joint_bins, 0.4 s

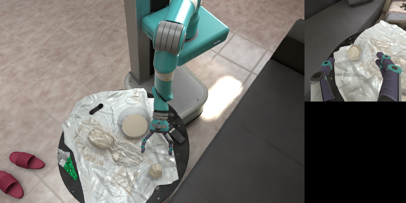R joints 52 71 111 152 68 -109, 393 -370 97, 61 -55 -57, -67 -74 0, 93, tips 0 -54 122, 10 53 123, -10 53 123. Torso joints 388. Camera 614 -564 966, -41 31 -86, 58 81 1

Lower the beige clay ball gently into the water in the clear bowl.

125 142 108 132 121 131 224 128 128 128 128 128 128 128 128 128 128
